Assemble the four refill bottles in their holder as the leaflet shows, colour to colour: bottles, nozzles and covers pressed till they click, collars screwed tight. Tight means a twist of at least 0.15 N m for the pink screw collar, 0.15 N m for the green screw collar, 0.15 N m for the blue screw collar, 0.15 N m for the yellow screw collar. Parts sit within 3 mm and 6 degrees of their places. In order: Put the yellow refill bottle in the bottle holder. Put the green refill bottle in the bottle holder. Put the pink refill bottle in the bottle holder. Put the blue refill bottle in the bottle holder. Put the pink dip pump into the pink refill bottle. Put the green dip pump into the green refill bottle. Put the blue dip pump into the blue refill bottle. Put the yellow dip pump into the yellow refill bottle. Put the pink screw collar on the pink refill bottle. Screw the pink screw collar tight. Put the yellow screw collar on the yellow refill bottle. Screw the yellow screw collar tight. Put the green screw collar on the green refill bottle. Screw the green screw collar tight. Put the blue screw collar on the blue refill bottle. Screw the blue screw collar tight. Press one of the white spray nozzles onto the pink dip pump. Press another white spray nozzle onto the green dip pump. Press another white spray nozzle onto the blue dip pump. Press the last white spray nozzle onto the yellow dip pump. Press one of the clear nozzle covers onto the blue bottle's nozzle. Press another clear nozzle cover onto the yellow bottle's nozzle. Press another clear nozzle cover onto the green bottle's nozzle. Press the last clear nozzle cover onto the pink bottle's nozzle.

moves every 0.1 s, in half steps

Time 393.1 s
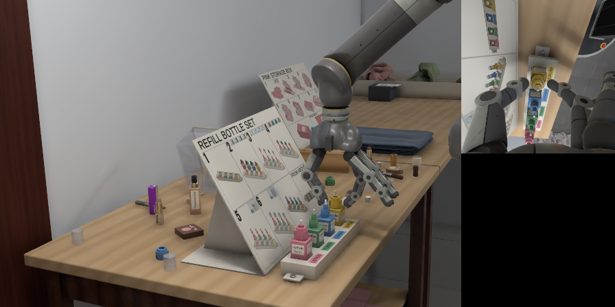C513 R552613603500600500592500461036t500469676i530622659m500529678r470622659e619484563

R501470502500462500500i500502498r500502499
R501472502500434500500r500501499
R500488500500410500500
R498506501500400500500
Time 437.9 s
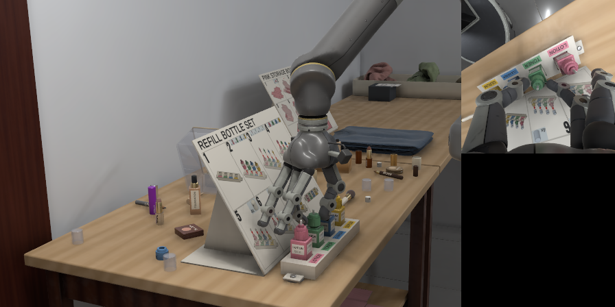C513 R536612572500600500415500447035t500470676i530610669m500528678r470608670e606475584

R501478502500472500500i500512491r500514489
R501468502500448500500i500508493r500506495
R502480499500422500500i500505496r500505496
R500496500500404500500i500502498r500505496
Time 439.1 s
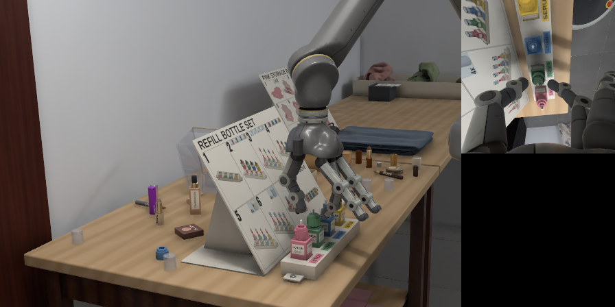C513 R536608572500600500585500447037t500469676i530622659m500529678r470625657e600471603

R498520501500436500500
R500514500500464500500t500505500m500495500
R502506499500484500500t500505500i500503497m500495500
Rt500505500m500495500
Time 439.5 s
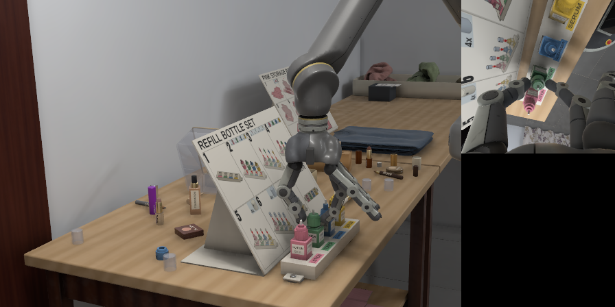C513 R536612572500600500598500478027t500474676i530621660m500524678r470625657e597472606

Rt500505500m500501500
Rt500504499i500503497m500493498r500499501
R500500500498508501500t500510496i500500499m500481493r500493506
R501500502500528500500t500517493i500496503m500471488
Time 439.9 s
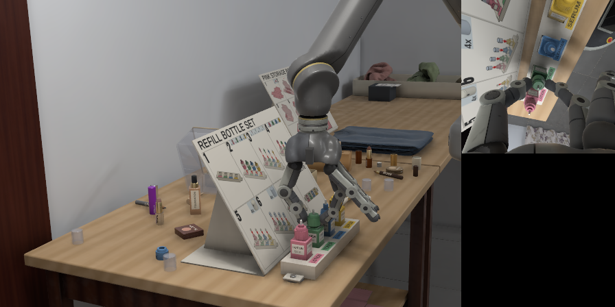C513 R536612572500600500596500473022t500477676i530618663m500522678r470621660e597472606

R501500502500554500500i500494505m500471487r500492506
R500500500500582500500t500518493i500495504m500471487r500492506e513498469
R500500500500602500500i500496502r500492506
R500500500500608500500i500497502r500492505
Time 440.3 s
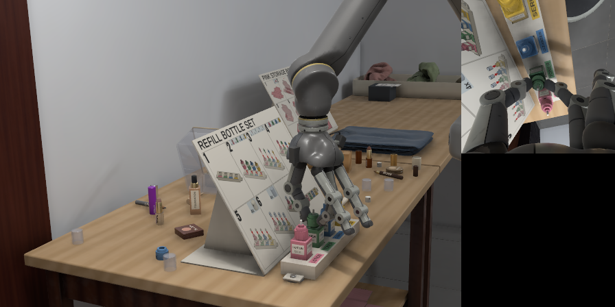C513 R536612572500600500559500419021t500477675i530610669m500521677r470612667e599472600

R500500500500610500500i500497502r500492505
R500500500500610500500i500494504r500492505e518504462
R500500500500610500500i500496503r500492505
R500500500500608500500i500498501r500492504
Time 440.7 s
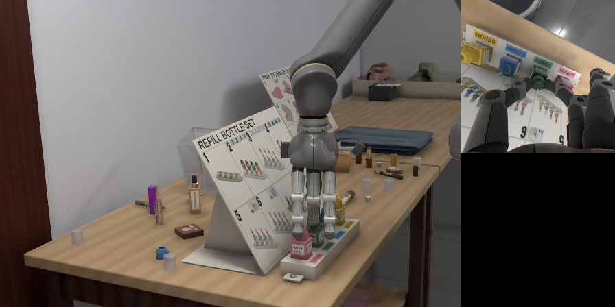C513 R536612572500600500477500403021t500477675i530606672m500521677r470602673e603473592

R500500500500608500500t500512496m500481493r500497502
R500500500500610500500t500503499i500501499m500495499r500503498e519510456
R500500500500596500500t500499500m500501500r500505497
R500500500500552500500t500498500m500502500
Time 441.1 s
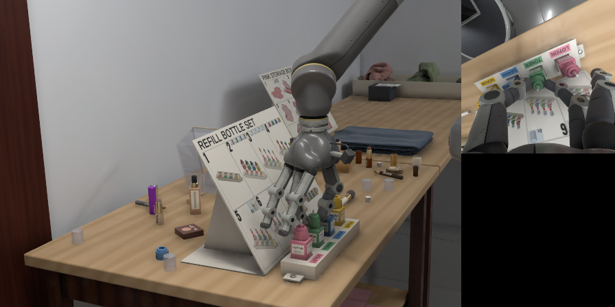C513 R536612572500600500417500444024t500475676i530606671m500523678r470603672e607475584

R498500501500514500500t500497500m500503500
Rt500495500i500503499m500505500r500504498
Rt500493500i500510493m500505500r500512493
Rt500495500i500511492m500504500r500514490
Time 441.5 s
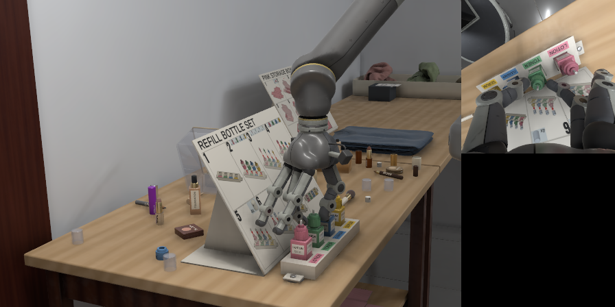C513 R536612572500600500416500446035t500470676i530612668m500528678r470613667e607475583

Ri500506495r500513490
R500488500500482500500i500505496r500505496
R500470500500460500500i500505496r500505495
R501472502500432500500i500505496r500505496
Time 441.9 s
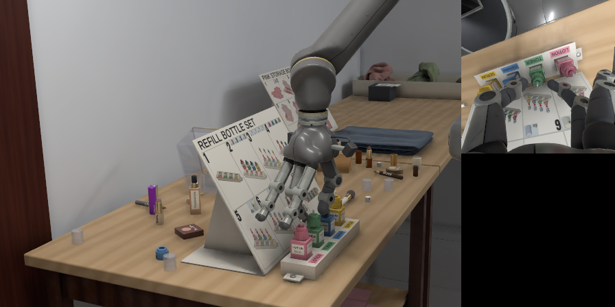C513 R536608572500600500430499429038t500468676i530615665m500529678r470618663e607473586

R501488502500408500500i500505496r500505496
R498498501500396500500i500505496r500508493e488494530
R500500500500392500500r500504496
R502500499500392500500i500505496r500502498
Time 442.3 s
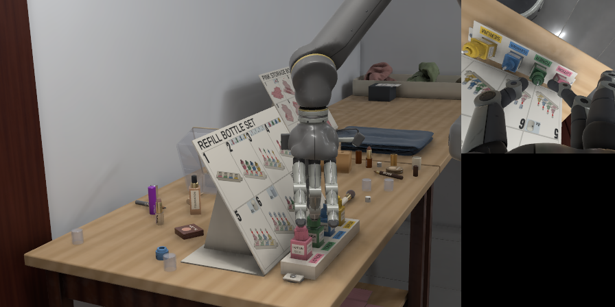C513 R536607572500600500504500400038t500468676i530620661m500529678r470624658e605471594

R500500500500394500500i500505495
R498500501500394500500
R500500500500392500500i500505496e486498527
R500508500500392500500
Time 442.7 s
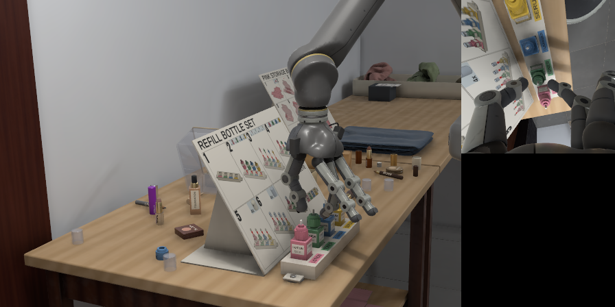C513 R536608572500600500577500436038t500468676i530621660m500529678r470625657e602470601

R500518500500394500500t500502500i500505496m500498500
R498520501500416500500t500505500m500495500
R500518500500448500500
R502510499500474500500t500505500m500495500
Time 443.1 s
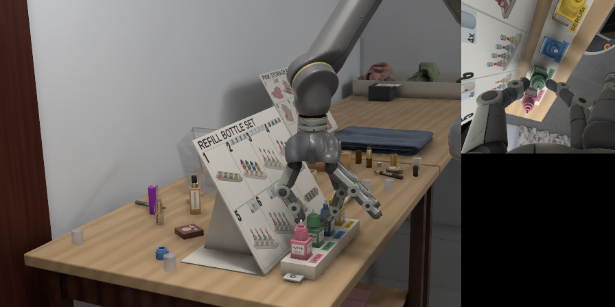C513 R536612572500600500599500486029t500472676i530625657m500525678r470625657e597472606

R500504500t500505500m500495500
Rt500505500m500495500
Rt500505500m500500499
Rt500504498i500499501m500492497r500499501
R500500500498518501500t500511496i500496504m500481493r500494505
